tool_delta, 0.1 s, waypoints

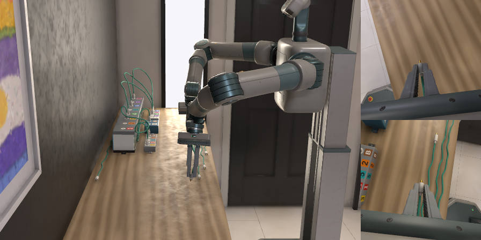R 54 730 2255, -3 91 40, 100 0 7, 12. L 49 732 1672, -8 92 -39, -98 0 18, 12. Base. Camera 827, 0 29 96, 100 -1 0

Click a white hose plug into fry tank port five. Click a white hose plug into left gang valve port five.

R508499468500480500488 L508500468501480500488 B500501501
